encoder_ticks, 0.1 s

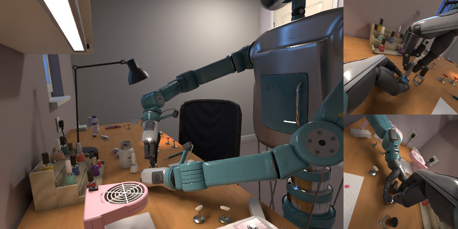R joints 79 31 -87 77 91 -44 -27, 570 -89 70, 0 0 -100, 40 91 0, 1, tips 16 35 124, 16 58 125, 7 44 67. L joints 43 3 -43 51 92 -29 -3, 572 -85 20, -15 -87 -46, -99 17 0, 12, tips 16 -28 124, 15 -65 125, 7 -45 63. Torso joints 264. Camera 668 566 339, -25 -95 -17, -96 26 -5
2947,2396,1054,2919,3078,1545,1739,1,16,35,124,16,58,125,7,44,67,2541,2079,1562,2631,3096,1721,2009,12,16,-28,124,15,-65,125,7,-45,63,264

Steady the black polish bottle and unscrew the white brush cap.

2933,2320,1121,2748,3243,1381,1346,0,16,53,118,18,41,119,7,44,64,2540,2078,1563,2628,3098,1719,2004,0,17,-50,117,19,-41,117,7,-45,63,264
